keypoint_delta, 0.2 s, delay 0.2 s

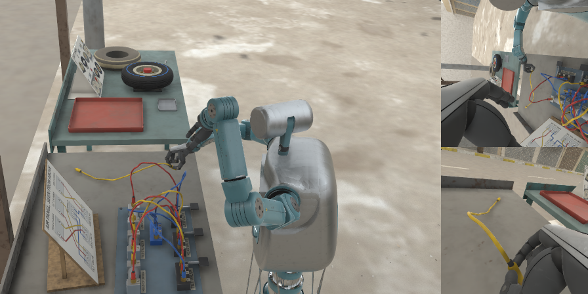R -134 1204 1913, -26 90 -35, -75 4 66, 1, tips 18 35 106, 18 58 108, 6 45 63. L -46 761 1353, -58 81 1, -11 -6 -99, 96, tips 15 12 123, 21 -106 124, 4 -106 125. Base. Camera 2153, 3 49 87, 100 -7 0

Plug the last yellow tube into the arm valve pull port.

R516505444485467455488466444t500508497i502492496m500500500 L500500500 B500500500
